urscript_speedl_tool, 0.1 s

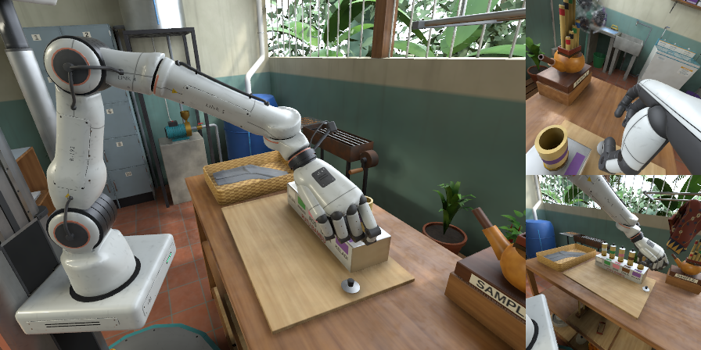R 178 401 524, 31 95 7, 37 -6 -93, 29, tips 23 31 155, 23 102 156, 9 62 105, -14 57 94, -30 55 84. Base. Camera 568, -3 42 91, 100 7 0

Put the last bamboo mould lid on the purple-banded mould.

speedl(in_tool([-0.086, 0.039, 0.192, 0.01, 0.09, 0.72]), a=5)
rq_move(201)
set_thumb([0.000, 0.000, 0.000])
set_index([0.000, 0.000, 0.000])
set_middle([0.000, 0.000, 0.000])
set_ring([0.000, 0.000, 0.000])
set_little([0.000, 0.000, 0.000])
set_base([0.000, 0.000, 0.00])
